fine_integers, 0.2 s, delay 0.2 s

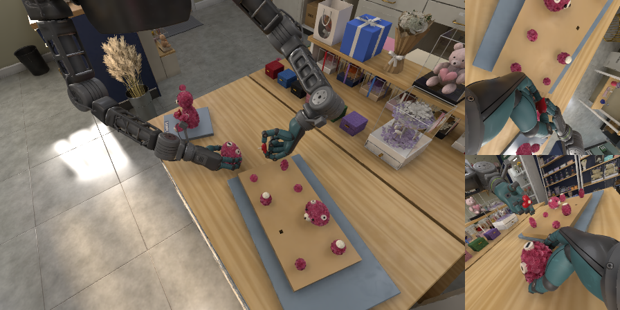R 363 210 37, -45 68 -58, 83 55 1, 75, tips 15 2 124, 25 92 126, 6 94 125, -10 43 55. L 444 309 148, -11 -99 -11, -21 -9 97, 17, tips 17 -24 106, 17 -67 108, 6 -44 71, -10 -40 62. Base. Camera 929 211 729, -63 1 -78, 13 99 -9
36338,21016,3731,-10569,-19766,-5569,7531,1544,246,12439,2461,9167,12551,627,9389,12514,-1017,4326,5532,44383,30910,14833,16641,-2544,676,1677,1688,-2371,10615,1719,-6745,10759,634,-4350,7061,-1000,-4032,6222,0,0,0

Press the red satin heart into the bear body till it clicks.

36269,20909,3369,-10568,-19828,-5591,6032,1585,5850,10947,2172,6190,12257,594,6523,12026,-1015,4282,5571,40934,30433,13960,15973,638,-362,1539,1679,-2450,10569,1751,-6612,10788,630,-4347,7129,-1003,-4034,6257,-6,-3,0
